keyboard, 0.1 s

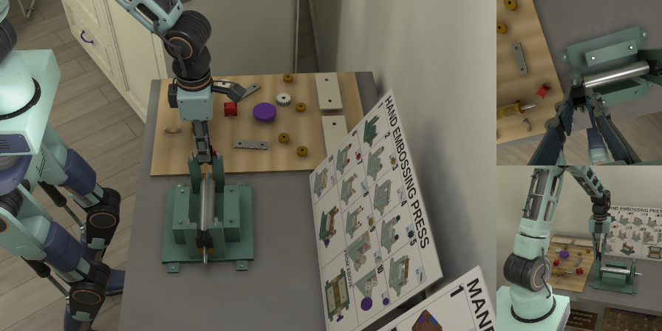R -122 890 820, 1 100 0, 1 0 -100, 21. Base. Camera 1046, -3 76 65, 100 3 0

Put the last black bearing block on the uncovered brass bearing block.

> f8 x12
